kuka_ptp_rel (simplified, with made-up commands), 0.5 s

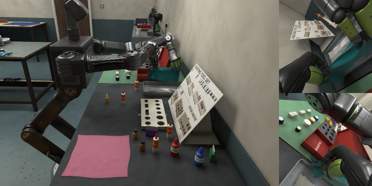R joints 91 -12 -87 57 97 -53 -27, 489 248 147, 15 6 -99, 0 100 6, 3, tips 15 42 122, 21 60 124, 4 61 125, -12 58 121, -28 60 109. L joints 77 27 -41 44 80 -86 -88, 666 252 146, 34 6 -94, -1 100 6, 0, tips 16 -44 122, 20 -60 125, 4 -59 125, -12 -56 122, -27 -57 109. Torso joints 359. Base. Camera 367 -1126 620, 2 90 -44, 100 -2 2

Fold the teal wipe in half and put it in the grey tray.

R: PTP_REL {A1 -0.43, A2 -0.11, A3 -0.43, A4 -0.24, A5 -0.16, A6 0.89, A7 -0.14}
R: GRIP(0.0)
L: PTP_REL {A1 -0.37, A2 -0.03, A3 -0.04, A4 -0.33, A5 -0.18, A6 0.56, A7 -0.55}
L: GRIP(0.4)
